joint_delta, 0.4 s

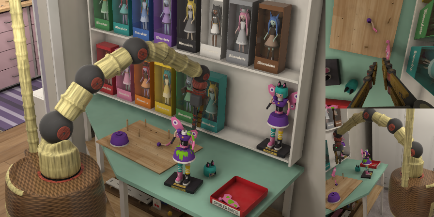R joints -12 45 17 61 7 57 63, 760 187 946, -2 10 -99, 81 58 4, 15. Torso joints 253. Base. Camera -323 -1654 2064, 40 81 -44, 90 -44 -1

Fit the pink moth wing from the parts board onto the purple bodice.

R441554472441438537716500
